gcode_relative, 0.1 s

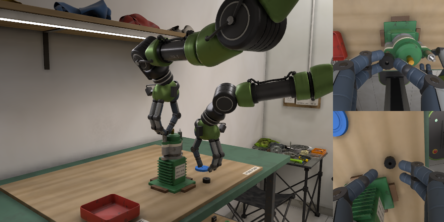R 571 -87 71, 0 0 -100, -99 13 0, 34, tips 0 -26 145, 12 25 146, -12 25 147. L 640 40 198, 0 3 -100, -13 -99 -3, 13, tips 0 15 143, 12 -15 146, -12 -15 145. Base. Camera 60 715 366, 64 -76 -12, -76 -65 0

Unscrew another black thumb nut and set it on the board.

T2 G91 G1 X0.5 Y0.1 Z0.1 A0.0 B0.0 C9.0 S0.0
